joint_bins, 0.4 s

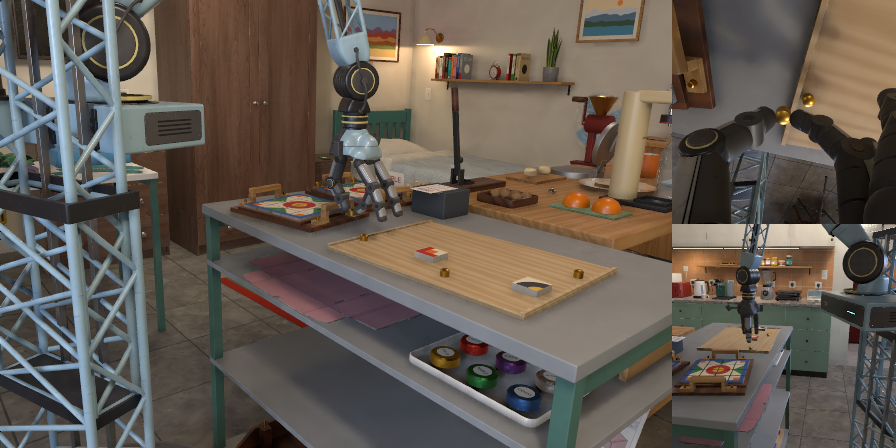R joints 38 36 -1 129 1 15 58, 447 -308 86, 1 -1 -100, -14 -99 1, 14, tips 0 -21 175, 30 102 173, 0 16 177, -30 100 173. Torso joints 658. Camera -655 -899 373, 84 48 -26, 50 -86 3

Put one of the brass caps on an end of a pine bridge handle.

89 128 124 140 144 116 155 0 128 128 128 128 128 128 128 128 128 128 128 128 128
